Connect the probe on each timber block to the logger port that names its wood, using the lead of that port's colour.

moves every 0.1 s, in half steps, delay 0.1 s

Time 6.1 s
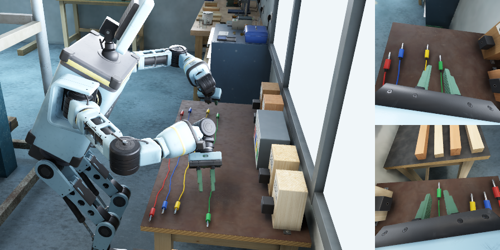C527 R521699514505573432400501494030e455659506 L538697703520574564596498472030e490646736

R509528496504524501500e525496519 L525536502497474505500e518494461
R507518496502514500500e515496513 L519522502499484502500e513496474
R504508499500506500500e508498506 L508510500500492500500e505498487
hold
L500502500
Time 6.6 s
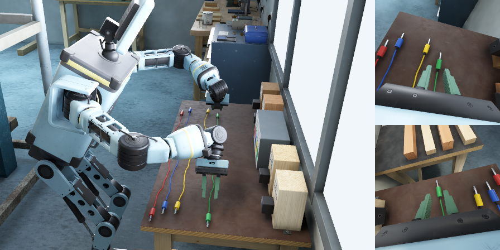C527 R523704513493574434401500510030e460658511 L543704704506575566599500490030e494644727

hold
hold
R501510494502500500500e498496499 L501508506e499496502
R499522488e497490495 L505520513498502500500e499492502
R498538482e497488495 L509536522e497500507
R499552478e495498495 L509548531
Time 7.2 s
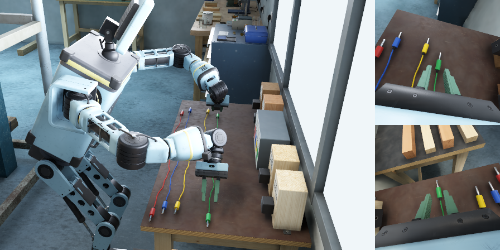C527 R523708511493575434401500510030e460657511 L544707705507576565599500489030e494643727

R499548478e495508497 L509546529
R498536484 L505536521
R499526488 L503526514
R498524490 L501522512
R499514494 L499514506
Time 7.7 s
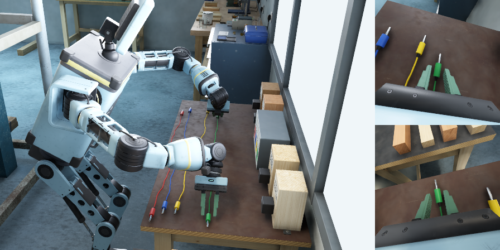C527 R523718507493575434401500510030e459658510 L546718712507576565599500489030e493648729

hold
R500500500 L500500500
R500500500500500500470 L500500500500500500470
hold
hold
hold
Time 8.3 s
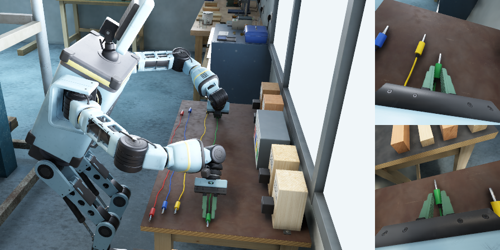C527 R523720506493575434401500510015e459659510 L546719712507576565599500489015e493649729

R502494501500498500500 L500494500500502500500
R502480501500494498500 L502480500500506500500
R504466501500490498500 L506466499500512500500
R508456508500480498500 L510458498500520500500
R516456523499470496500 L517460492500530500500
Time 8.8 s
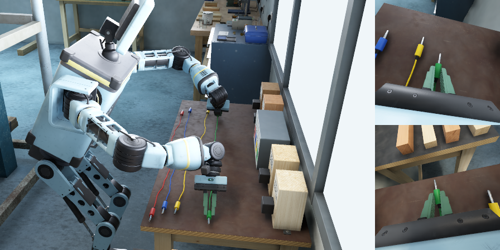C527 R523716506497575434400501506014e458657509 L546715712510576564599500484015e493646731

R523464544501464496500 L520468487500536500500
R529474565501462496500 L523476484500538500500
R535480580501464496500 L525482482500536500500
R537484590501464496500e526490523 L526484480500536500500e496482507
R539488598501462496500e529490526 L524488478500538500500e494482508
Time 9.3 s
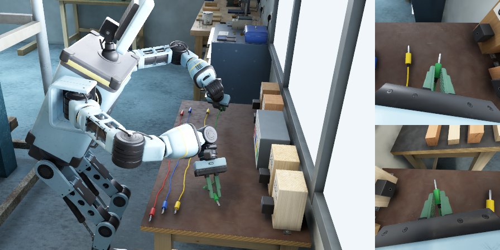C527 R530707520521575437404505473014e458654508 L552707709530576558588501453015e491641735

R538490600501462496500e529494528 L524490478500538500500
R537494598503462495500e530498530 L522496479500538502500
R534496595503462495500 L519496477500538500500
R532498593503462497500 L517498477500538500500
R530500592503464497500 L514500480500538500500
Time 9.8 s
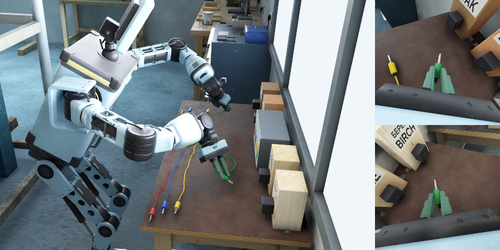C527 R540704547545574451420509441014e466652516 L558704702549576544566502425015e489638737

R528500592503464497500 L510500479500536500500
R526500595503462497500e521498530 L507500478500536500500
R525500597503462497500e522496532 L507500478500538500500
R522500595505462497500e519502530 L505502478500538500500
R520504594505462497500e517506527 L507504478500538500500
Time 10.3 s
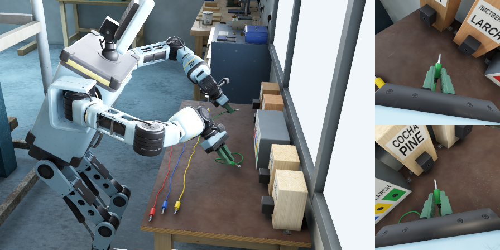C527 R548704573561574472446513417014e472653525 L561704696561575525535503406015e486637742

R520502588505464497500e517504527 L512502479500538500500
R518504578504462499500 L514502480500538500500
R520506559504466499500 L520504481500534500500e495494505
R527512537504472499500 L531512485500526500500
R534518513504480499500 L537518489500520500500
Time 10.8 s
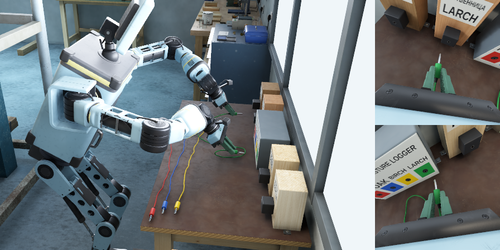C527 R553705596567574498478517404014e476654532 L564705691565576502500503400015e483637746

R533522501502486500500 L533520492500514500500
R526514496502492500500 L526512496
R514506497 L512504499500502500500
hold
hold
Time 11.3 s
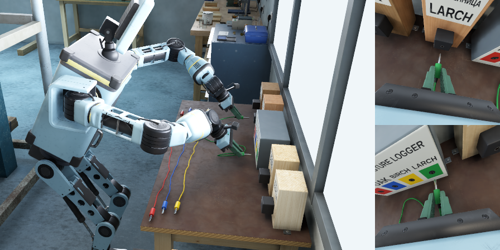C527 R560709597567574507489519402014e477656533 L572709689565576495489504401015e486639743

hold
R502500500 L502500500
R506500501 L506500499
R509500502 L510500498
R511500502 L510500498
R512500499498498500500 L510498498
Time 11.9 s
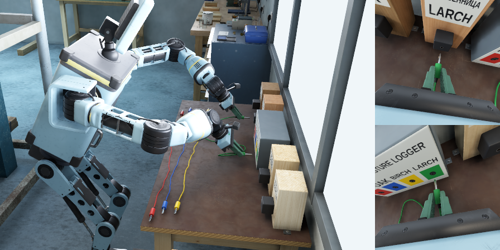C527 R562709598567574507489519402014e477656534 L573709689565576496489504401015e486640742

R512500499 L512498499
R512498499 L512498499
R511498502 L510500498
R510500500 L510500498500502500500
R510500500 L510500500
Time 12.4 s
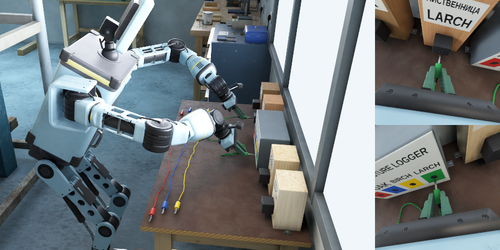C527 R565709598567574507490518402014e478656536 L576708688565576495489504401015e487640740

R510500500 L510500500
R510500500 L510500498
R510500498 L510500498
R512500497 L512500499
R510500500 L512500497
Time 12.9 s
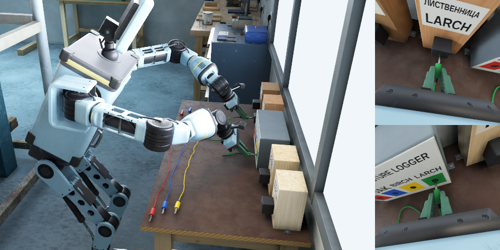C527 R568709597567574507490519402014e479656538 L579708688565576495488504401015e488640738

R510500500 L510500498
R510500500 L510500498
R512500499 L514500499e506498490
R516500498 L516502498e507496488
R516500498 L516502496
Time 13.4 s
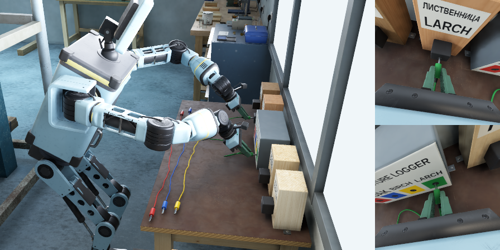C527 R570709597567574507490518402014e480657539 L581708688565576495488504401015e490640736

R514500499 L514502497
R516500498e504492507 L518502498
R520500497 L522502497
R522500499 L524502497
R522500499 L524502497
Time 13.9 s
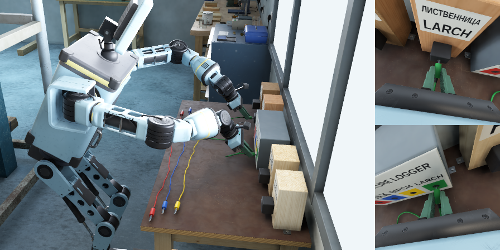C527 R572709597566575507490518402014e480656541 L583708688564576495488504401015e491640734

R520500497 L522502497
R520500497 L521502495
R522500497 L523502495
R524500498501500496500 L526502496
R526500498 L528502496
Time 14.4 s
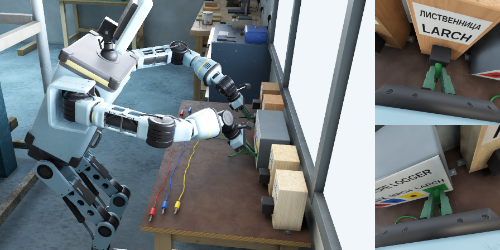C527 R574709597566575507490518402014e481656543 L585708688564576496488504401015e492641732

R530500497 L532502495
R532500497 L534502494
R510508500500500500500 L510508500500500502500
R510508500500500500500
hold
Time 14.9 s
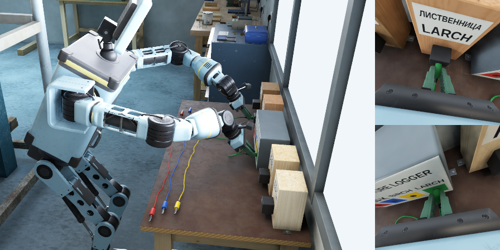C527 R574709597565575507490518402014e481656543 L585708688563578496488504401015e492641732

hold
hold
hold
R504506499 L504506499
R500506500 L500506500
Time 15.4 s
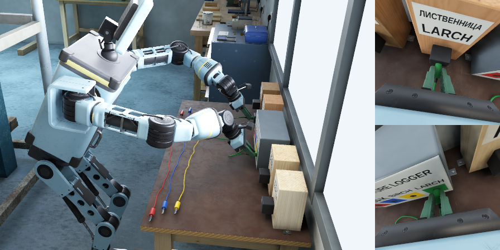C527 R574709597565575507490518402014e481656543 L585708688563578496489504401015e492641732

R498506500 L498506500
hold
hold
L500500500500500500500
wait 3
R498504500500500502516 L500500500500500500516
hold
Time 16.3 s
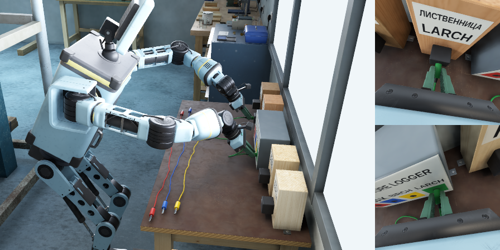C527 R574709597566575507490518402014e481656542 L585708688563577496488504401015e491641733

R498504500
hold
R498496499 L496496501
R492484500500502500500 L490486500500498500500
R481470496500506500500 L480474503500494500500
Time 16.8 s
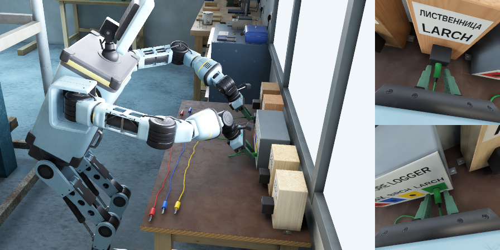C527 R573710597565575507490518402030e481656542 L584708688563577496488504401031e491640733

R462460488498514500500 L465464510500488500500
R447462477496522501500 L455464517500480500500
R440478463496528501500 L452478522500472500500
R439496450497534503500 L457494526500468500500
R442502444497536503500e485490469 L461502527498468500500e492490510
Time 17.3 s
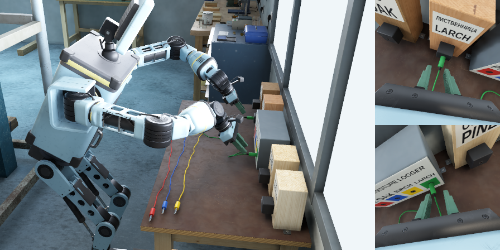C527 R562701592566575496475516405030e478652534 L575700691564577505504504400031e487635739

R446500443497536503500 L465502527498468500500
R447500440497536503500 L465500527500468500500
R447502440497536503500 L467500524500468500500
R447502440497536503500 L469500524500466500500
R447502440497536505500 L469502526500466500500
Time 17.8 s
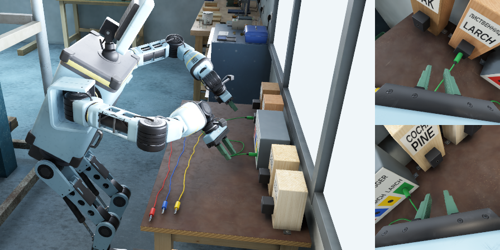C527 R547701576558576472444513418030e474651526 L565700698559577523534502406031e485634742

R447502440497536505500 L467502524500468500500
R446500443497536505500e488496482 L465500525500468500500
R444500445497536505500e485494479 L463500525500468500500
R443502448499536504500e482500477 L463502525500468500500
R441506450499536504500e482494477 L461504526500466500500
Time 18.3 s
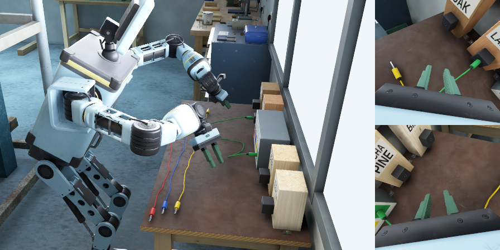C527 R532701560543577452419509442030e469650520 L555701705550577540562501421031e485634743

R443504450497536505500e485476481 L460506524500466500500
R446504451499536504500e486466483 L462506523500468500500
R443506450499536504500e483464481 L460508524502468500500
R441508450499536506500e481466480 L460508522502466500500
R444508452501536506500e479466480 L462508521500466500500
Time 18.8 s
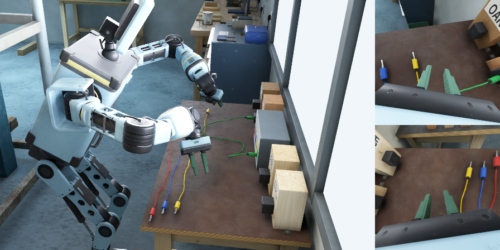C527 R516703546521577440404505473030e464644514 L544702712535577554583501445031e485635743

R444508453501536504500e477468479 L462508523500468500500
R444510455501534504500e474486475 L462510523500468500500
R447510457501532504500e473504473 L464512521500470500500e496504501
R455508463501530504500 L469508515500474500500
R469506474501520504500 L479504509500480500500
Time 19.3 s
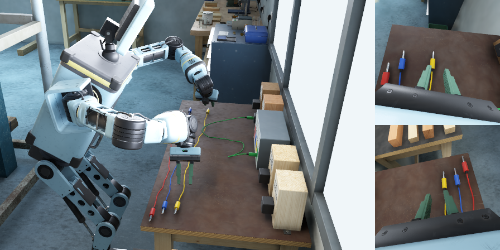C527 R500705533498578438400501506030e457639508 L533705718518577562596500473031e484637745

R482504486500512502500 L487506507500488500500
R493500496
hold
hold
hold
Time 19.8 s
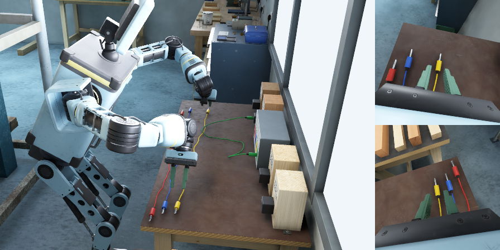C527 R495706529490578439401500516030e455640505 L530706719512577563598500482031e484638745

hold
hold
R502500500 L502500500
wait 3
R501510494 L503510505
R501522485498500500500 L505520513
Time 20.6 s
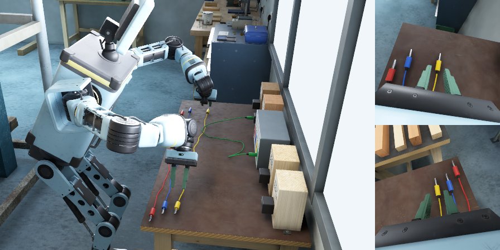C527 R496706529490578439401500516030e455640505 L531706719512577563598500482031e484638745

R501538477 L508534519
R500546475 L509542522500500502500
R499542480 L507540521
R498532484 L504532516
R499524488 L503526512
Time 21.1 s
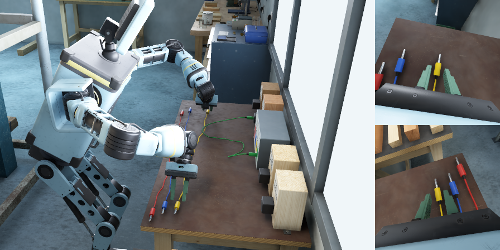C527 R496716523490578438401500516030e453645504 L533715725511576564598501482031e484642746

R498520492 L500520508
R499512496 L499512504
hold
hold
R500500500500500500470 L500500500500500500470
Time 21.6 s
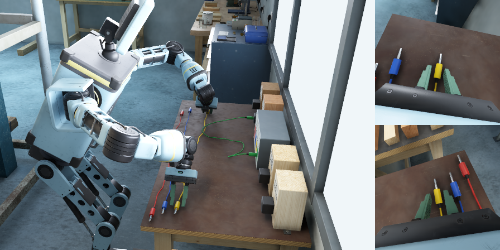C527 R496720522490578438401500516030e453647503 L533719726511576564598501482031e484644746

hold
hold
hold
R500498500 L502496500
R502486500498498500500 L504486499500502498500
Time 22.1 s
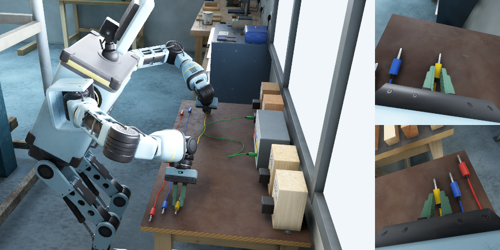C527 R496720522490578438401500516014e453647503 L533719726511576564598501482015e484644746

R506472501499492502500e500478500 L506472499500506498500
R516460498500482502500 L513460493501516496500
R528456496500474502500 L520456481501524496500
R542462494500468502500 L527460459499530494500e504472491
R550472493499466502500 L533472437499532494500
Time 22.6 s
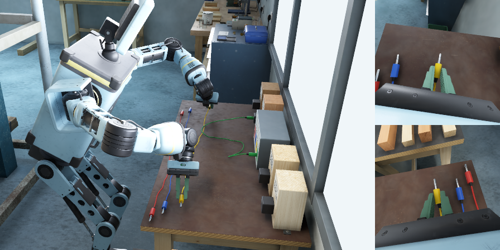C527 R500711521499578437400499500015e452642503 L536710723522576561595498469016e482640747

R554478492499464502500 L532480419499534494500
R557482491499464502500 L534484406497534495500
R557484491499464502500 L532486398497532495500
R554488492499464502500 L529488397497532495500e529490448
R554492492499464502500 L529492395495532495500e528490444
